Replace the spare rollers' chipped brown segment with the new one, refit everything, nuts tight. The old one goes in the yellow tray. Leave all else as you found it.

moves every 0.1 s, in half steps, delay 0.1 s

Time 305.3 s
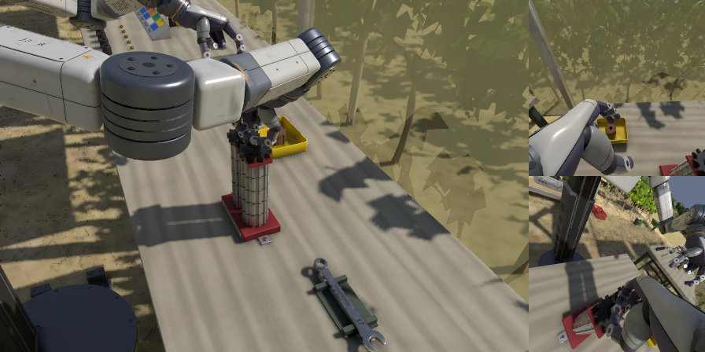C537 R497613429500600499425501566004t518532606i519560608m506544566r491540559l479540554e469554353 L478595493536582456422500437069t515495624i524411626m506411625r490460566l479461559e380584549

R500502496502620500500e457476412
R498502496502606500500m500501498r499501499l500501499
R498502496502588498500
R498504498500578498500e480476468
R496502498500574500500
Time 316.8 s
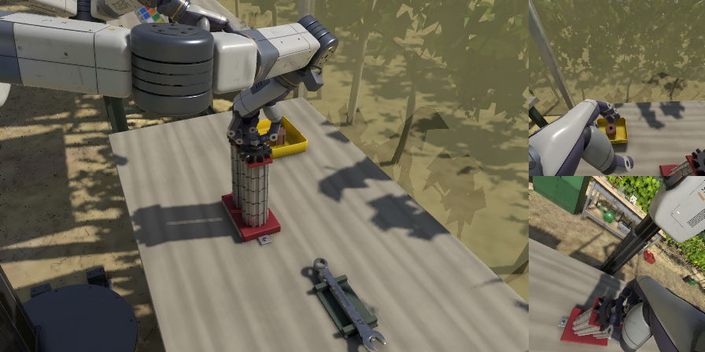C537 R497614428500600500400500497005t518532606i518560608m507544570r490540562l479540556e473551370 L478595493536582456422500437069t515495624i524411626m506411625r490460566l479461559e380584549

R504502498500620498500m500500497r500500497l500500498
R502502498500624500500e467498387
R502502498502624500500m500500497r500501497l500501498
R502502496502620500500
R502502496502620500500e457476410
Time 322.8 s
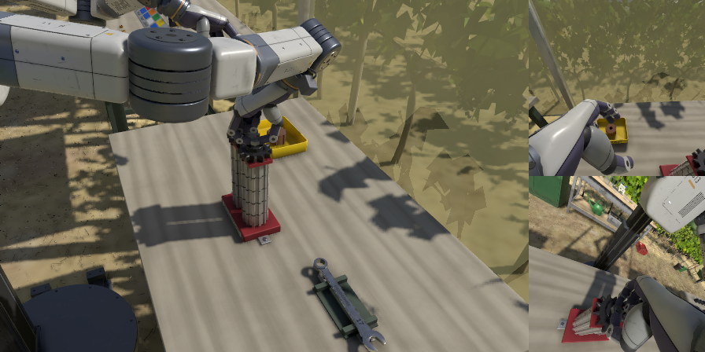C537 R497614429500600500402500518004t518532606i519559608m507544569r490540561l479540555e472552365 L478595493536582456422500437069t515495624i524411626m506411625r490460566l479461559e380584549

R502500496500624500500e465498385
R502500496500622500500t501506497m500500497r500501497l500500498
R500500496502620500500
R500500496502618498500m500500497r500501498l500501498e455472408
R500500496502606498500
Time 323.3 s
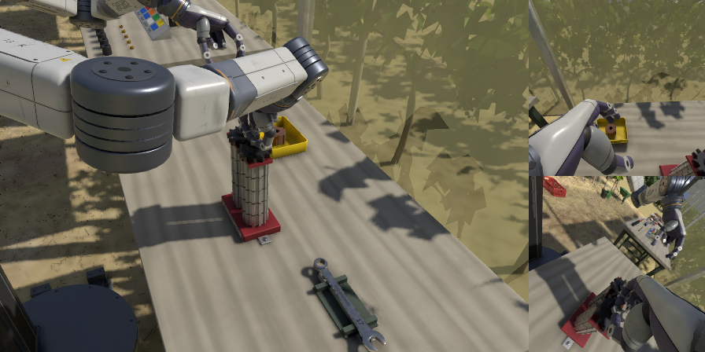C537 R498614428500600499456501590004t517533606i519559608m507544565r490541558l479540553e465551344 L478595493536582456422500437069t515495624i524411626m506411625r490460566l479461559e381584549

R498500498502590498500m500501498r500501498
R498502498502578500500e480474468
R498502498500572500500
R496502498500570500500e494472494
R496500498500568500500
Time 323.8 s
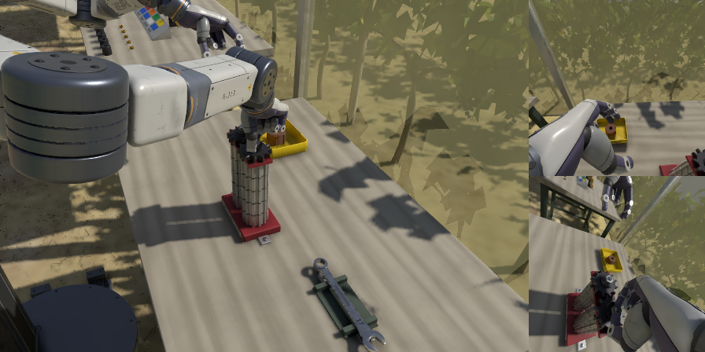C537 R498614428500600500531501595004t517533606i519559609m507545563r490542556l478541552e459544333 L478595493536582456422500437069t515495624i524411626m506411625r490460566l479461559e380584549

R496500500500568500500
R496502500498574498500
R496502500498586498500
R496500500500598498500e527514542
R496500500500608498500
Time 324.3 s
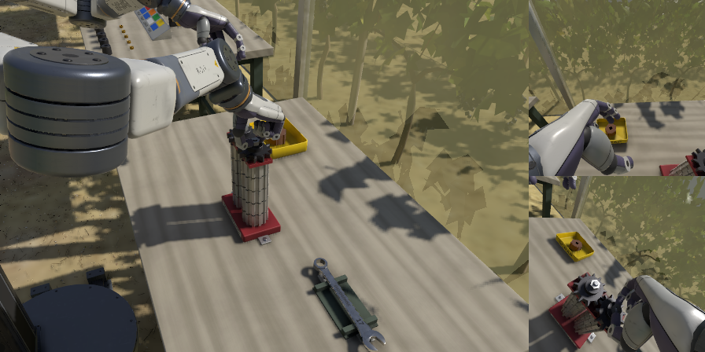C537 R497614427499600500586501551004t517533606i519559609m507545563r490542556l478541552e461544336 L478595492536582456422500437069t515495624i524411626m506411625r490460566l479461559e381584549

R496500500498616498500e547512590
R496500502498622500500
R496500502498622500500
R498500502498624500500e533522609
R496500502496612500500t501504498i500493497r500501500e526502600
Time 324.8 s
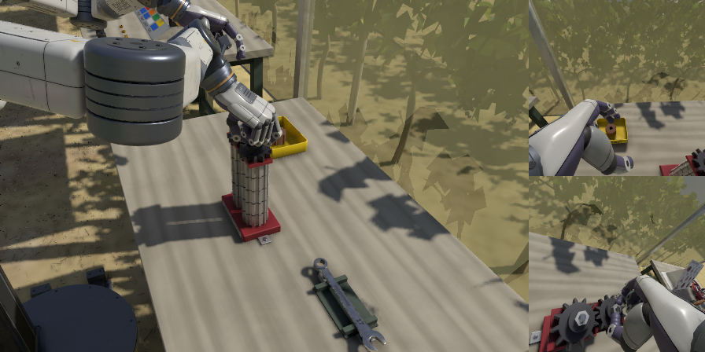C537 R497614427500600502589501455004t517533606i519559609m507545563r490542556l478541552e471549359 L478595493536582456422500437069t515495624i524411626m506411625r490460566l479461559e381584549

R498500502496572500500t500501499i500498499r500501500e517482570
R500500502498532500500t500499500i500501500r500499500
R500500500498510502500t500496501i501503500r500499500e503484512
R500500500498492502500t500494500i500506499m500500501
R502500500500448500500t500493501i499507499m500499505r500499502l500499504e494476469
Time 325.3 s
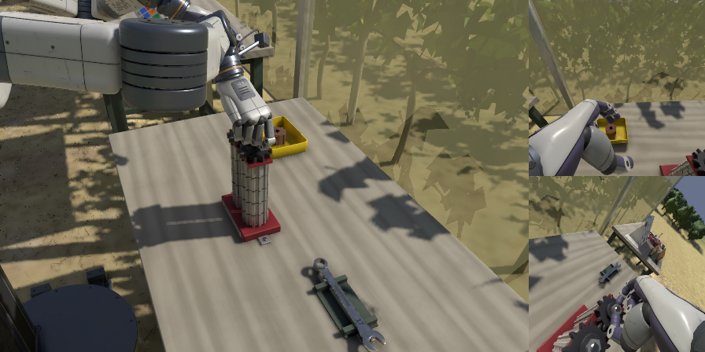C537 R496614427500600500561500421007t517531607i519561609m507545563r490542556l478541552e473546367 L478595493536582456422500437069t515495624i524411626m506411625r490460566l479461559e381584549

R502502500500402500500t500497499i498504499m500500506r500499506l500499503
R502500496500380500500t500500499i499501500m500500506r500499505
R500498496500376500500t500502499m500500506l501498503
R502498498502378500500r500500502l501498503
R502500502502380500500m499499504e453492404
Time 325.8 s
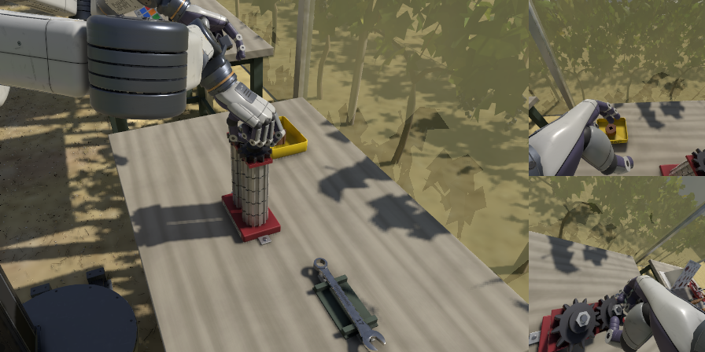C537 R497614427499600499599500484014t517527606i517567608m507544570r491540561l478540555e469542351 L478595493536582456422500437069t515495624i524411626m506411625r490460566l479461559e380584549

R502500502502386498500r499500502l500500502
R500500502502396500500r499500502
R502498500502408500500e477484466
R502498500502422500500i500499499r500500502l500500501
R502498500502432500500i500498499
